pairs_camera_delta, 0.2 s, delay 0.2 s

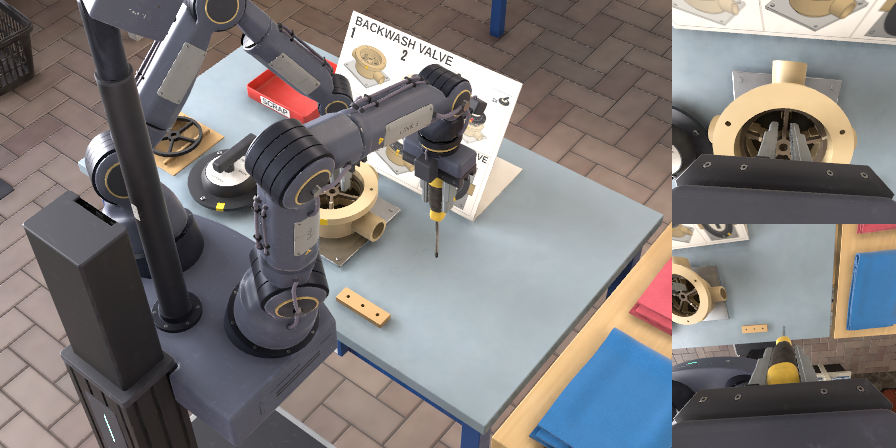R 166 -41 1666, 5 69 73, 76 44 -47, 29. L 9 -87 2077, 5 68 73, 76 45 -47, 17. Base. Camera 1540, -5 -68 -73

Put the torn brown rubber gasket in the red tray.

R: position x=+0 y=+0 z=+0 grip=-29 | L: position x=+0 y=-2 z=-2 grip=-17 | base forward=+0 left=+0 turn_left=+0.0
